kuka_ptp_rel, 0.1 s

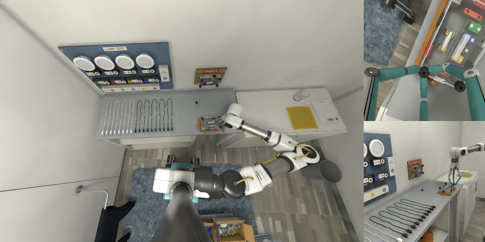R joints 83 70 -95 136 77 -82 64, 447 -271 56, 0 0 -100, 100 5 0, 16, tips 0 -16 198, 12 7 198, -12 6 199. Torso joints 341. Base. Camera 105 3 1043, 34 4 -94, 10 -99 0

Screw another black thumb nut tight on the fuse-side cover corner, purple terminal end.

PTP_REL {A1 -0.63, A2 -0.06, A3 0.68, A4 0.02, A5 -0.08, A6 -0.27, A7 12.45}
GRIP(1.4)
